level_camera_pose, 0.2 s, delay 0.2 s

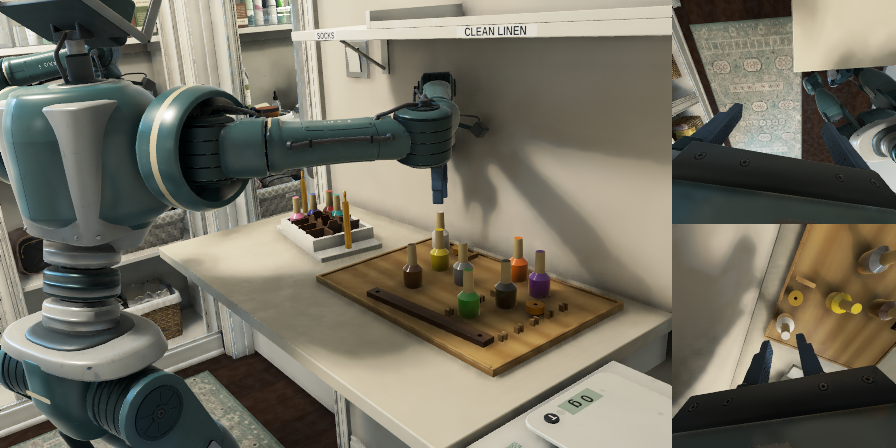R 181 361 1214, 0 100 -1, -33 -1 -94, 34. L -494 252 1371, 0 100 0, 30 0 -95, 110. Base. Camera 483, -2 32 95, 100 8 0
R545590554500600499467499406034 L376563593500600500530500405110 B500500500

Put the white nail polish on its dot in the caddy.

R545593553501600499467499406034
